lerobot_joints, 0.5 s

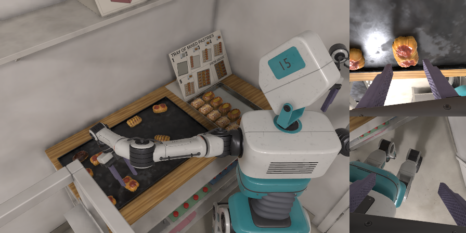R joints 148 52 -103 120 -31 97 -118, 240 -170 314, -14 13 -98, 15 -98 -16, 128. L joints 56 117 -86 79 -64 99 8, 60 620 62, -33 -42 -85, 78 -63 1, 62. Torso joints 315. Base. Camera -651 423 1183, 70 -1 -72, -1 -100 0
{"right_j1.pos": 148.4, "right_j2.pos": 51.8, "right_j3.pos": -102.6, "right_j4.pos": 120.2, "right_j5.pos": -31.5, "right_j6.pos": 97.1, "right_j7.pos": -118.0, "right_grip.pos": 100, "left_j1.pos": 56.3, "left_j2.pos": 117.0, "left_j3.pos": -86.2, "left_j4.pos": 78.7, "left_j5.pos": -63.7, "left_j6.pos": 99.4, "left_j7.pos": 8.4, "left_grip.pos": 49, "t1.pos": 314.5, "forward.pos": 0.0, "left.pos": 0.0, "turn_left.pos": 0.0}

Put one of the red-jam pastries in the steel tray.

{"right_j1.pos": 148.5, "right_j2.pos": 51.8, "right_j3.pos": -102.6, "right_j4.pos": 120.2, "right_j5.pos": -31.5, "right_j6.pos": 97.1, "right_j7.pos": -118.0, "right_grip.pos": 100, "left_j1.pos": 56.0, "left_j2.pos": 114.3, "left_j3.pos": -91.3, "left_j4.pos": 78.7, "left_j5.pos": -63.5, "left_j6.pos": 93.4, "left_j7.pos": 7.7, "left_grip.pos": 49, "t1.pos": 314.5, "forward.pos": 0.0, "left.pos": 0.0, "turn_left.pos": 0.0}
